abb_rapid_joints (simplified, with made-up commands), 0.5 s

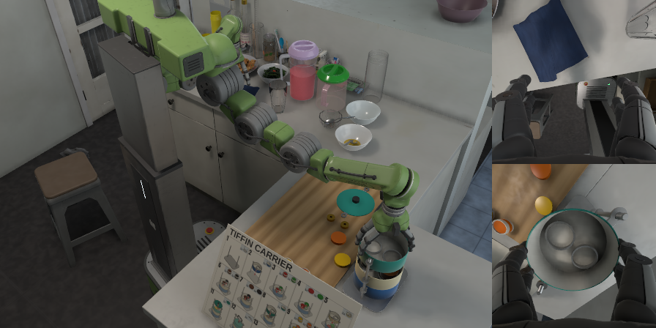R joints 79 58 11 40 128 139 82, 202 -800 182, 1 1 -100, 83 -56 1, 124, tips 19 -72 146, 18 68 148, -18 68 147, -18 -71 146. L joints 10 -25 89 54 71 -160 151, 459 263 151, 0 0 -100, 0 -100 0, 126, tips 18 74 147, 18 -74 147, -18 -74 147, -18 74 147. Torso joints 704. Base. Camera -592 -1260 1253, 44 61 -66, 79 -61 -5
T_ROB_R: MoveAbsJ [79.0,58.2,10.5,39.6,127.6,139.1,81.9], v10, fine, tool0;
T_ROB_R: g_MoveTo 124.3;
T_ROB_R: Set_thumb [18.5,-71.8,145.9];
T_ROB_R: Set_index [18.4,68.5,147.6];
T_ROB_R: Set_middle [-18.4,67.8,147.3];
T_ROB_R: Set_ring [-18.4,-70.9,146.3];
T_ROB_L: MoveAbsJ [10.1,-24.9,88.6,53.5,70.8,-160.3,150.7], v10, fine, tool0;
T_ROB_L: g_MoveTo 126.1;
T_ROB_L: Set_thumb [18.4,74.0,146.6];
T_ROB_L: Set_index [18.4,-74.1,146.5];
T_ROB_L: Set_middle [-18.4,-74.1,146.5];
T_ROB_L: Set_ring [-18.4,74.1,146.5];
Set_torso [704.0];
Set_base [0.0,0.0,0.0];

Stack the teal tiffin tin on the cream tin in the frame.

T_ROB_R: MoveAbsJ [79.0,57.8,6.5,40.6,132.0,132.7,86.4], v80, fine, tool0;
T_ROB_R: g_MoveTo 109.5;
T_ROB_R: Set_thumb [18.6,-52.2,150.3];
T_ROB_R: Set_index [19.4,30.5,151.6];
T_ROB_R: Set_middle [-17.4,28.8,150.3];
T_ROB_R: Set_ring [-17.4,-25.9,150.3];
T_ROB_L: MoveAbsJ [10.2,-24.9,88.5,53.6,70.8,-160.3,150.6], v10, fine, tool0;
Set_base [0.2,0.1,0.0];
